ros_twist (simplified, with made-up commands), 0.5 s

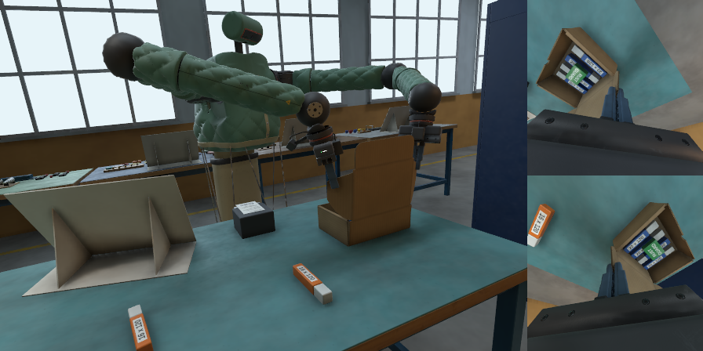R 820 -167 994, 11 20 -97, -72 69 6, 2. L 878 127 995, 2 -23 -97, 93 36 -6, 2. Base. Camera 1353 -713 1203, -83 51 -22, 54 84 -10

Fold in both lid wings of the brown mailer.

right_twist: {linear: {x: -0.025, y: 0.029, z: -0.001}, angular: {x: -0.06, y: -0.03, z: -0.69}}
right_gripper: {position: 0.000}
left_twist: {linear: {x: -0.034, y: -0.019, z: 0.001}, angular: {x: 0.04, y: -0.05, z: 0.71}}
left_gripper: {position: 0.000}
cmd_vel: {linear: {x: 0.000, y: 0.000}, angular: {z: 0.000}}
